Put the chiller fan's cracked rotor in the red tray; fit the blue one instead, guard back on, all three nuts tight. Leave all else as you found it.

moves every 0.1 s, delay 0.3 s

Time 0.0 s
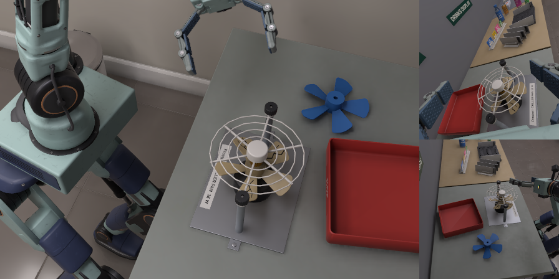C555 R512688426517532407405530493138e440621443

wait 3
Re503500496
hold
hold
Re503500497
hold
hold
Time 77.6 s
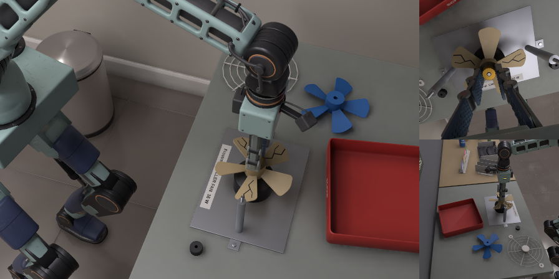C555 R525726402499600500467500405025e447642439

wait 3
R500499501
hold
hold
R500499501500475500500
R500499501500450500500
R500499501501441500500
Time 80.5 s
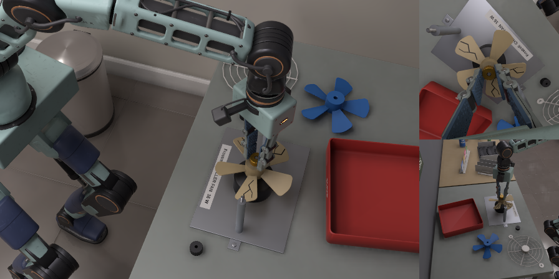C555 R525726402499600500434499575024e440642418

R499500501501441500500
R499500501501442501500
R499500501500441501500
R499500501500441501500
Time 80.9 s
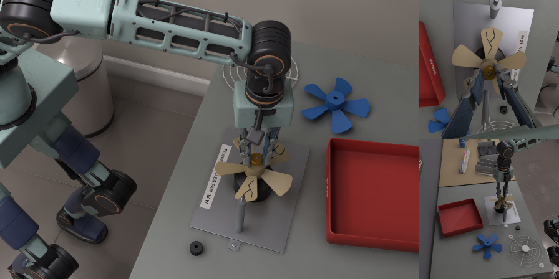C555 R525726402500600500401500485024e438644413

R499500501500445501511
R500499501500467501500
R500499500500489500500
R500500500501498500500
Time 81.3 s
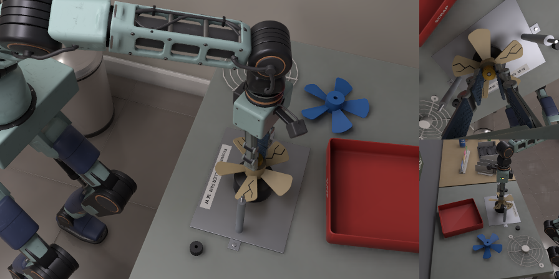C555 R525726402500600500450500414025e437646407

hold
hold
hold
hold
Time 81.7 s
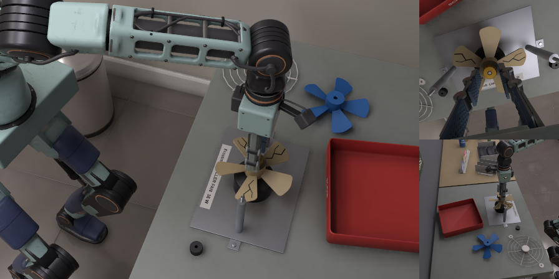C555 R525726403500600501468501405035e437647406

R500500499500525500500
R500500499500550500500
R500499500500558500500
R500500500500559500500
R500500500500559500500
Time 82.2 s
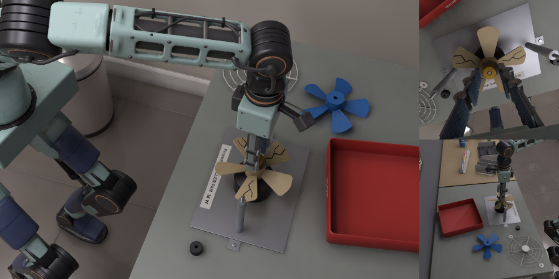C555 R525726402499600501453501412035e437647406

R500500500500558501500e503496509
R500500500500558501500
R500501500500558500500
R500500501499560500500
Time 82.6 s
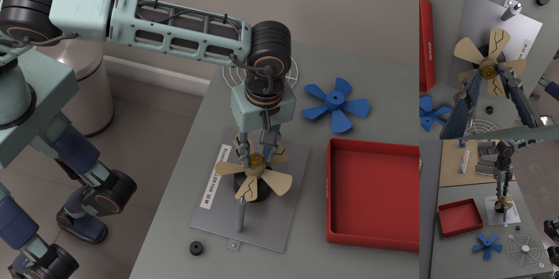C555 R525726402500600501402500481035e438644412

R500499500499559500500
R501500500500559500500
R500500500500559500500
R500500500500559500500
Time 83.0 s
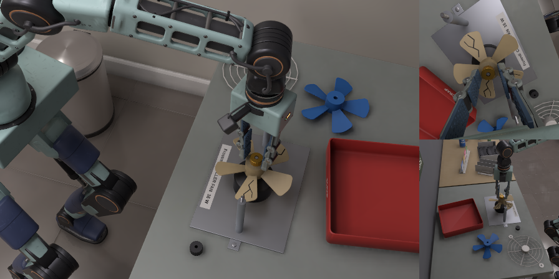C555 R525726403499600501424499565035e439642417

R500500500500560500500
R500500499500559500500
R500500500500558500500
R500500500500560500500
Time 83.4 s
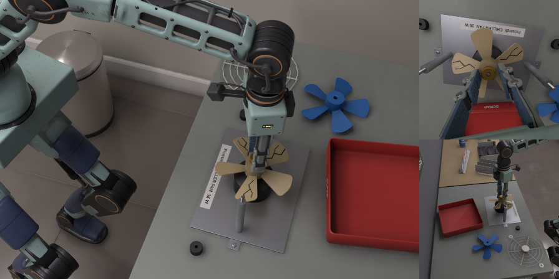C555 R525726403499600501503499600035e441641422

R500500500500558500500
R500500500500558500500
R500500500500558500500
R500500500499558500500
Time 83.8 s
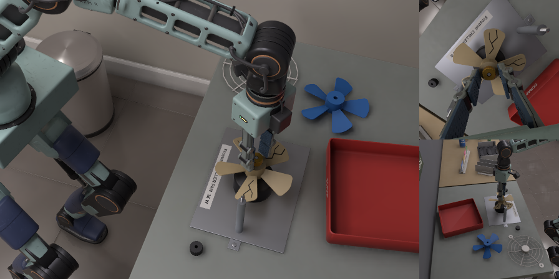C555 R525726403499600501573500568035e443640427

R500500500499558500500e502501507
R500500500500558500500
R500500499500559500500
R500501500500559500500
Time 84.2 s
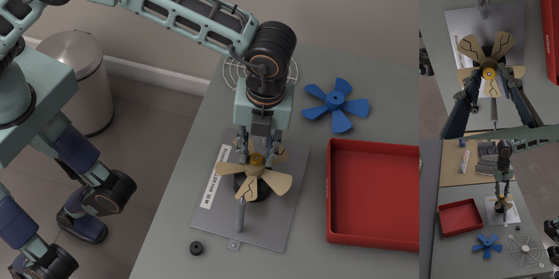C555 R525726402499600501597501475035e444640432

R500501501500559500500
R499501500500560500500
R500501500500555500480
R500500500500533500500
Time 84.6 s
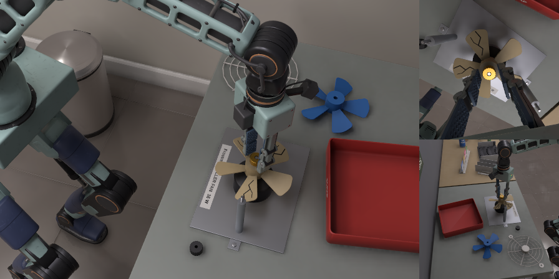C555 R525726402499600501542501409035e445641435

R500500500500512500500
hold
hold
hold
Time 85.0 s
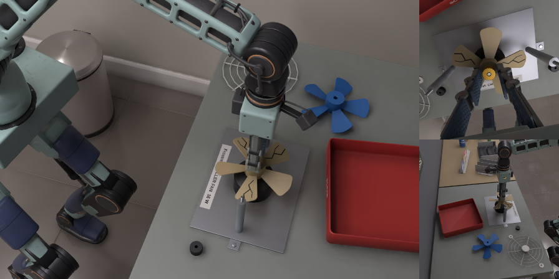C555 R525726402500600501469501405025e447642439

R500500500500495500500
R500500500500475500500
R500500500500453500500
R500500500500443500500
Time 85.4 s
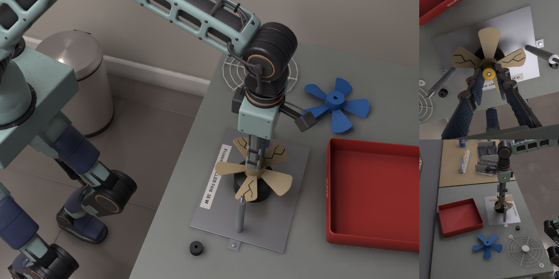C555 R525726402500600501467501406024e447642439

R500500500500441500500
R500500500500441500500
R500500500500442500500
R500500500500441500500
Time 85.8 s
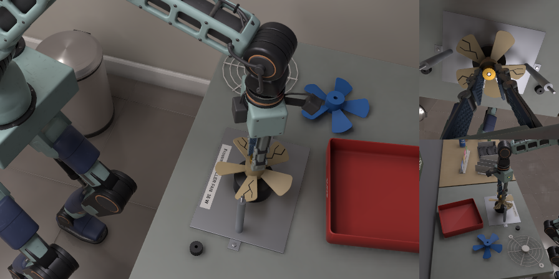C555 R525726402499600501515501401024e446641436

R500500500500441500500
R499500500500440500500
R499500500501441500500
R499500500501442500500
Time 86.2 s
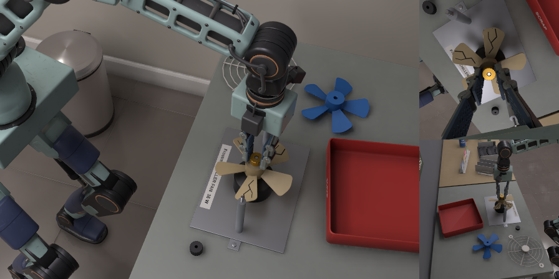C555 R525726402499600500591501459024e444641432

R499500500500441500500
R499500500500440500500
R499500500500441500500
R499500500500440501500
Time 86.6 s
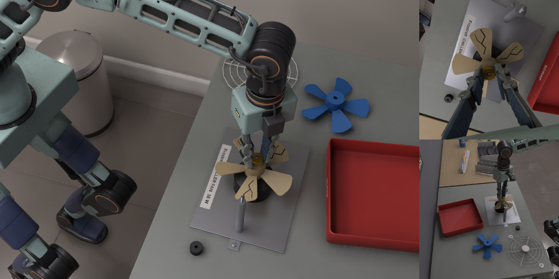C555 R525726402500600501589500546024e443641427

R499500500500441501500
R499500500500440501500e497503485
R499500500500442500500
R499500500500442500500
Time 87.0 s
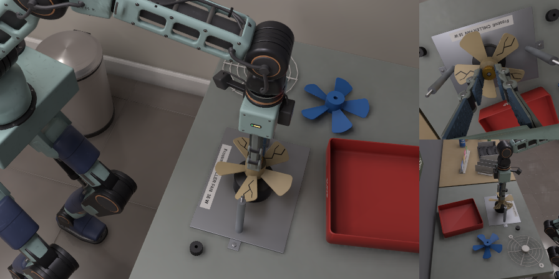C555 R525726402500600500519500598024e441641423

R499500500500442501500
R499500500500441501500
R499500500500442500500
R499500500501442500500
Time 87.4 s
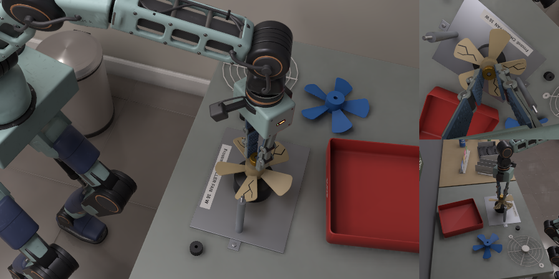C555 R525726402500600500444500583024e439642417

R499500500500440501500
R499500500500440500500
R499500500500441500500
R499500500500442501500
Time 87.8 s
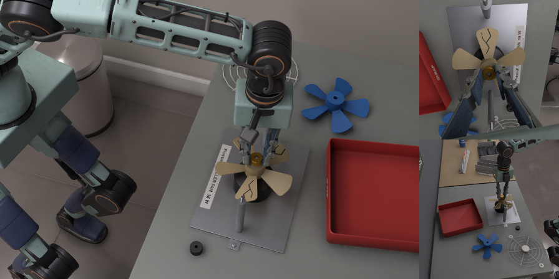C555 R525726402500600500400500509024e438644412

R499500500500445501511
R500500500500465501500
R500499500
hold
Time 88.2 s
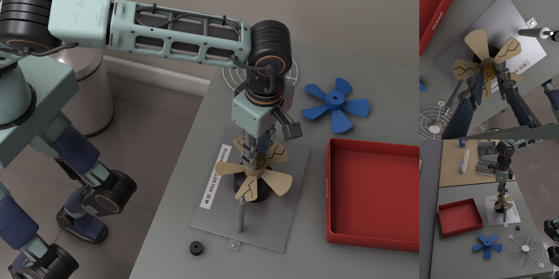C555 R525726402500600500440500420024e437646407

hold
hold
hold
hold
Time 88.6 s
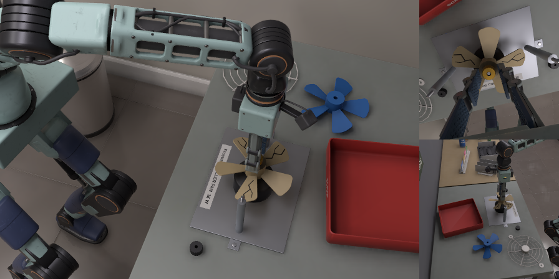C555 R525726402499600500467500406035e438647406

R500500500500524500500
R500500500500549500500e500496507
R500500500500559499500
R500500499500559500500
R500499500500559500500
R500500500500559500500
